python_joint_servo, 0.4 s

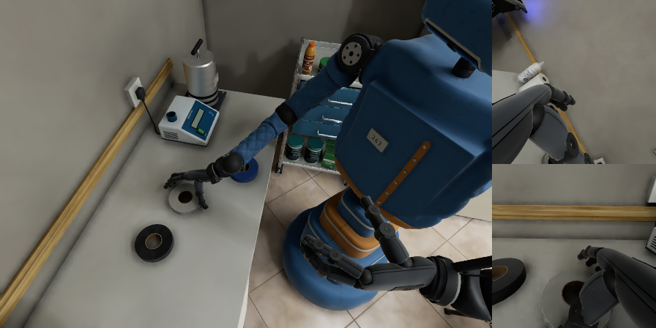R joints 25 26 -25 83 -13 -56 104, 640 -340 31, 56 21 -80, 47 -88 10, 96, tips 16 -32 110, 31 125 111, 6 126 112, -20 126 108. L joints 49 46 -23 122 -105 43 -82, 508 112 487, 1 -100 2, -99 -1 14, 96, tips 17 13 122, 29 -106 124, 6 -107 125, -18 -107 121. Torso joints 374. Camera 734 187 881, -33 -51 -79, -84 54 1
right.servo_j([0.440, 0.446, -0.431, 1.448, -0.224, -0.984, 1.822])
right.gripper.move(0.096)
right.move_thumb(0.016, -0.032, 0.110)
right.move_index(0.031, 0.125, 0.111)
right.move_middle(0.006, 0.126, 0.112)
right.move_ring(-0.020, 0.126, 0.108)
left.servo_j([0.857, 0.800, -0.409, 2.137, -1.834, 0.758, -1.435])
left.gripper.move(0.096)
left.move_thumb(0.017, 0.013, 0.122)
left.move_index(0.029, -0.106, 0.124)
left.move_middle(0.006, -0.107, 0.125)
left.move_ring(-0.018, -0.107, 0.121)
torso.move(0.374)

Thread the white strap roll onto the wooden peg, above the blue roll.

right.servo_j([0.453, 0.430, -0.433, 1.404, -0.238, -0.958, 1.830])
left.servo_j([0.856, 0.800, -0.409, 2.136, -1.833, 0.758, -1.436])
